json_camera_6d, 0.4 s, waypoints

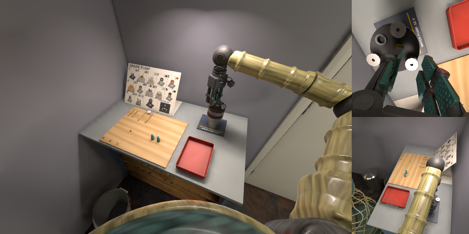R 206 -95 739, 1 74 67, -87 34 -36, 35. Base. Head -13 43. Camera 1525, 0 -73 -68
{"arm": {"position": [0.206, -0.095, 0.739], "rotation": [0.495, 0.583, -0.644, -0.869, 0.338, -0.362], "gripper": 0.035}, "base": [0.000, 0.000, 0.000], "head": [-0.227, 0.748]}

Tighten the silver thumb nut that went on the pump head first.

{"arm": {"position": [0.204, -0.083, 0.748], "rotation": [0.590, 0.542, -0.599, -0.807, 0.402, -0.432], "gripper": 0.013}, "base": [0.000, 0.000, 0.000], "head": [-0.226, 0.748]}
